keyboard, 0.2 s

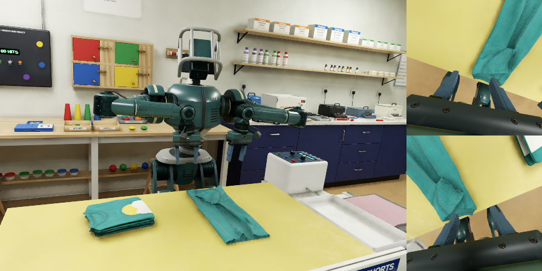R -37 392 1157, 7 100 7, -99 8 -15, 62. L 174 389 1235, -9 100 0, -82 -8 -56, 62. Base. Camera 1368, 2 23 97, 100 -8 0

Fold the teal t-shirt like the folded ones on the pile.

R> d4 f11 w5 i1 e8 l1 x5 L> a3 f12 w1 q7 j1 x5
